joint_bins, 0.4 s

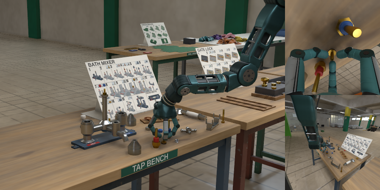R joints -57 18 72 -31 -63 -128, 367 349 881, 0 0 -100, -98 -21 0, 23, tips 0 -20 136, 17 10 136, -17 10 136. Torso joints 825. Base. Camera -619 1684 1465, 62 -75 -24, -77 -64 1

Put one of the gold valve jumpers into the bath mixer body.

128 128 128 128 128 128 21 128 133 128 124 126 128 132 126 128 128 128 128 128
